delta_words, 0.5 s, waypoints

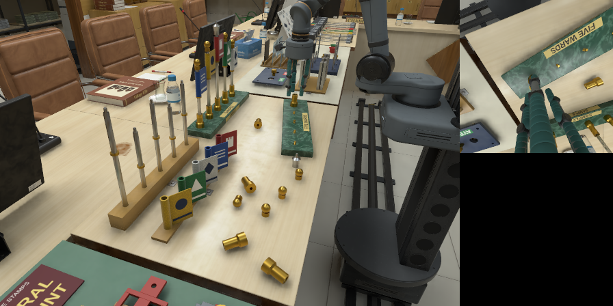R 260 445 1223, 0 100 1, 5 1 -100, 42. Base. Camera 535, 0 52 86, 100 0 0

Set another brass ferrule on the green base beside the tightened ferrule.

R left 55 up 3 near 44 ccw 40 B500500500
